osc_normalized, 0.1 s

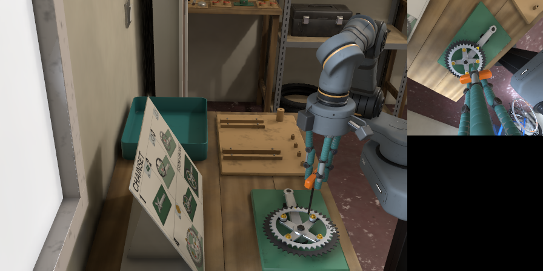R 366 224 186, 1 -1 -100, -11 -99 0, 27. Base. Camera 652 1112 799, -2 -87 -49, -100 1 2

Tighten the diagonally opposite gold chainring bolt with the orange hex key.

[0.029, 0.021, 0.000, 0.000, 0.001, 0.310, 1.00, 0.000, 0.000, 0.000]
